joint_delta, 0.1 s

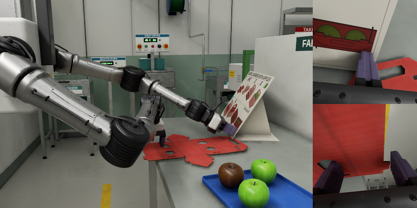R joints 55 17 -74 100 63 -85 -19, 448 36 867, -2 26 -96, -100 -8 0, 85. L joints 76 11 -107 47 21 -21 -97, 803 75 890, 85 -24 -48, -26 -97 1, 0. Torso joints 343. Base. Camera 336 -967 1209, 14 97 -18, 99 -14 -2

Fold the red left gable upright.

R494500498507514490511495 L490487513461471512508500 B500500500
